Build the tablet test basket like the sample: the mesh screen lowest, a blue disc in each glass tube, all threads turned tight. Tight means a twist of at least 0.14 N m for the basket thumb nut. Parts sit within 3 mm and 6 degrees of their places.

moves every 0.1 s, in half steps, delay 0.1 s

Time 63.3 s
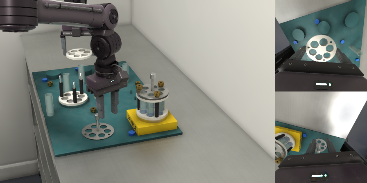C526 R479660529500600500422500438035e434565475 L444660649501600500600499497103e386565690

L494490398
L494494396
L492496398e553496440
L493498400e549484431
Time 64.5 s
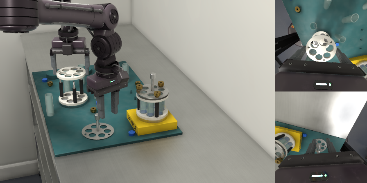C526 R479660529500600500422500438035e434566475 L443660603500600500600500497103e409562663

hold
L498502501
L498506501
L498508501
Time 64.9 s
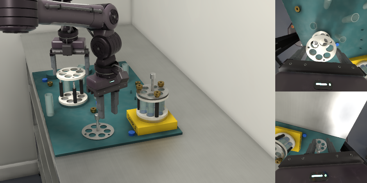C526 R479660529500600500422500438035e434566475 L443661602500600500600500497103e409563663

L496508501
L496508501
L496508501
hold
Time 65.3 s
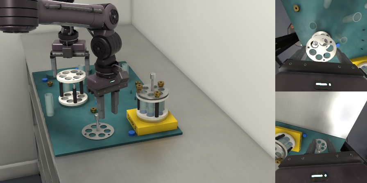C526 R479660529500600500422500438035e434566475 L443663602500600499600500497103e410564663

hold
hold
L497506503
L497514503
L498520501
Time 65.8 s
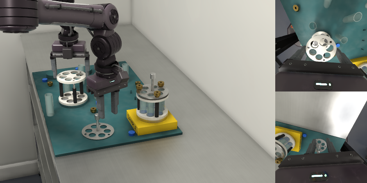C526 R479660529500600500422500438035e434566475 L443664603500600500600500497103e410565663

L497520499
L498514501
L498506501500500500510
L496502501
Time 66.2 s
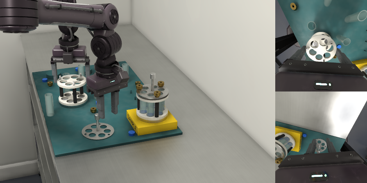C526 R479660529500600500422500438035e434566475 L443668603500600500600500497103e411567662

hold
hold
hold
hold
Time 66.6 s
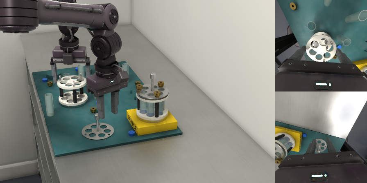C526 R479660529500600500422500438035e434566475 L443668602500600500600500497110e411567662

hold
hold
L498484501
L496468506500500500460
L489460521500500500460
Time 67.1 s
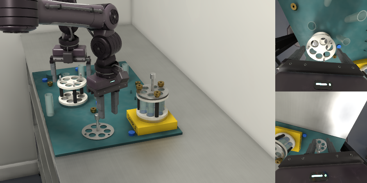C526 R479660529500600500422500438035e434566475 L443665603500600500600500497110e410566663

L480460539500500500460e474472533
L473474559e466480547
L468494574e461492555
L470510564500500500460
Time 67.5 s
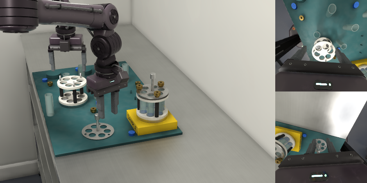C526 R479660529500600500422500438035e434565475 L439660612500600500600500497093e405562670

L479518546500500500460
L488520526500502500467
L495516508
L494510502
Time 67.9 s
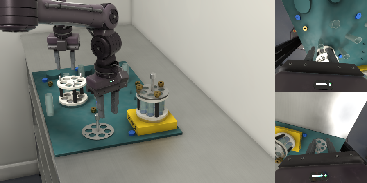C526 R479660529500600500422500438035e434566475 L435663621500600499600500496038e399563678

hold
hold
hold
hold
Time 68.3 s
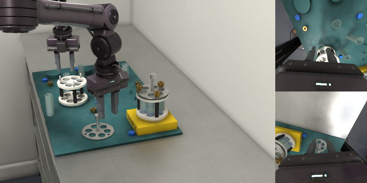C526 R479660529500600500422500438035e434566475 L435664621500600500600500496038e399564679

L498508501
L498518501
L498522501
L496520501
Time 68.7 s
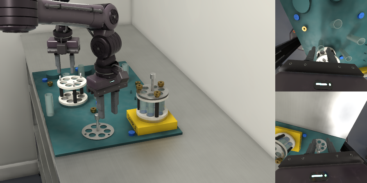C526 R479660529500600500422500438035e434566475 L435667621500600500600500496038e400565678

L497514503
L497508503
hold
hold
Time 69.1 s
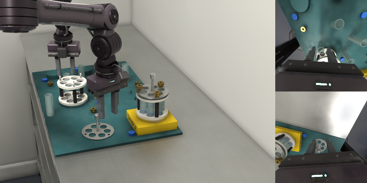C526 R479660529500600500422500438035e434566475 L435670621500600500600500496038e400567678

L497500499500500500477
hold
hold
hold
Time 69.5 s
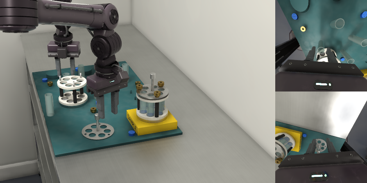C526 R479660529500600500422500438035e434566475 L435670621500600500600500496034e401567678

L497498503
hold
L496496501
L496488501
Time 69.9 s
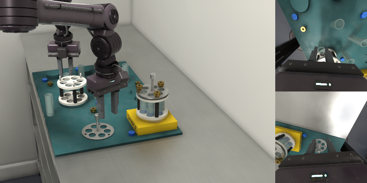C526 R479660529500600500422500438035e434566475 L435670621500600500600500496024e401567678

L498478501
L498484501
L496494501
hold
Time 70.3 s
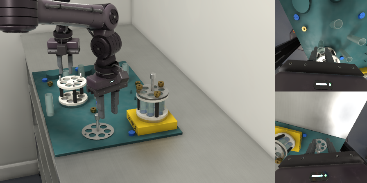C526 R479660529500600500422500438035e434566475 L435667621500600500600500496024e400566678

L498498501
L498496501
L498482501
L498464501
L498438501500498500500e488464496
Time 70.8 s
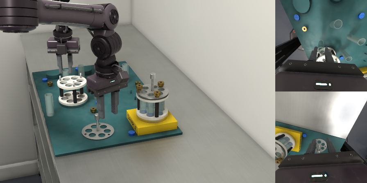C526 R479660529500600500422500438035e434566475 L435664621500600500600500496024e399564679

L501418497501496502500
L512410485500490504500e493444475
L525418476500484506500e505444456
L539446462500476511500e525462440
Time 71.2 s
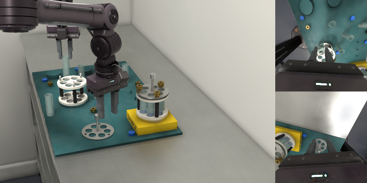C526 R479660529500600500422500438035e434565475 L437647619498600500600502502024e397552674

L548476452499470513500e538478429
L550492452498470511500e540494430
L546498457497472510500
L530514472498480507500
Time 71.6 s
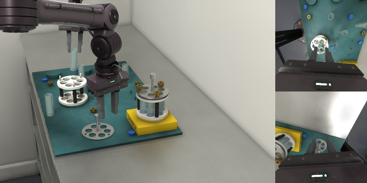C526 R480660528499600500422500438035e434565475 L448642609489599497597511523024e405550660

L515526484499488503500
L504526494
L498518501
L496508501
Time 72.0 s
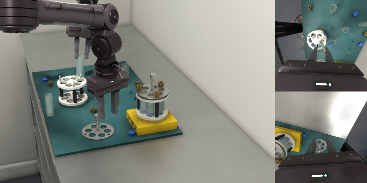C526 R479660529500600500422500438035e434565475 L452646605487599496594514530024e408553657

hold
hold
L497504499
L496510500
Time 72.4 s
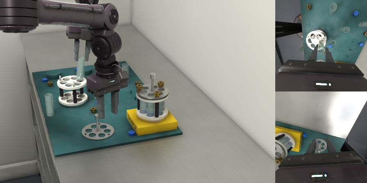C526 R479660529500600500422500438035e434565475 L452648605487599496594513530024e408554657

L496510501
L499504503499500498500
L499502503
L499502503500500496500
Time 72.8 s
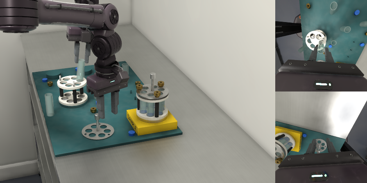C526 R479660529500600500422500438035e434565475 L452650605488599496594513530024e409555658

L492502501504500488500
L486502497506500483500
L489502498503500486500
L492500501502500493500
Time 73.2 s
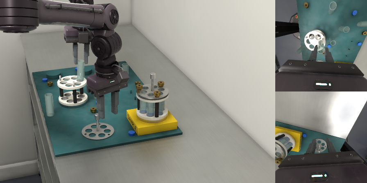C526 R479660529500600500422500438035e434565475 L451650605495600498595505530024e408555659

hold
hold
hold
hold
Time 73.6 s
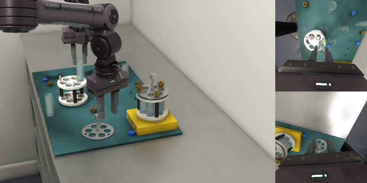C526 R479660529500600500422500438035e434565475 L451651605498600499595502530024e407554660

hold
hold
L495498504
hold
hold
